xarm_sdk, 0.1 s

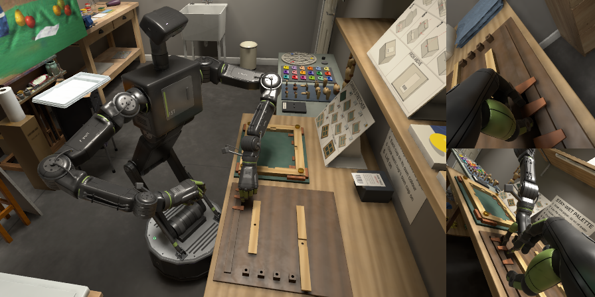R 384 -222 151, 8 50 -86, 14 85 51, 36, tips 15 22 124, 24 72 125, 6 72 125, -10 40 66, -22 39 59. L 457 -26 35, 0 0 -100, -51 86 0, 9, tips 15 -29 125, 16 -63 126, 7 -44 69, -10 -41 61, -22 -40 55. Base. Camera 933 -697 926, -52 60 -61, 77 64 -3
right.set_servo_cartesian([383.6, -222.4, 151.4, 149.5, -0.3, 171.0])
right.set_gripper_position(316)
right.move_thumb(15.1, 21.6, 124.0)
right.move_index(23.7, 72.5, 125.1)
right.move_middle(6.0, 72.2, 125.2)
right.move_ring(-10.0, 40.2, 65.7)
right.move_little(-21.7, 38.9, 59.3)
left.set_servo_cartesian([456.5, -26.4, 35.3, 179.9, 0.1, -149.4])
left.set_gripper_position(79)
left.move_thumb(15.1, -29.4, 124.9)
left.move_index(15.6, -62.9, 126.1)
left.move_middle(6.7, -43.7, 68.8)
left.move_ring(-10.4, -41.1, 60.9)
left.move_little(-21.6, -39.6, 55.4)
base.move(0.0, 0.0, 0.0)

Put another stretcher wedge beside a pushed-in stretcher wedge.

right.set_servo_cartesian([383.6, -222.2, 151.4, 149.5, -0.2, 171.0])
right.set_gripper_position(315)
right.move_thumb(15.0, 21.7, 124.0)
right.move_index(23.7, 72.7, 125.1)
right.move_middle(6.0, 72.9, 125.2)
right.move_ring(-10.0, 40.3, 65.8)
right.move_little(-21.4, 38.9, 59.4)
left.set_servo_cartesian([473.6, -15.9, 49.2, 179.8, 0.0, -151.4])
left.set_gripper_position(0)
left.move_thumb(15.8, -35.3, 123.8)
left.move_index(16.3, -57.1, 124.8)
left.move_middle(6.6, -43.6, 68.6)
left.move_ring(-10.5, -41.3, 60.7)
left.move_little(-21.3, -39.5, 55.2)
base.move(0.1, 0.0, 0.0)
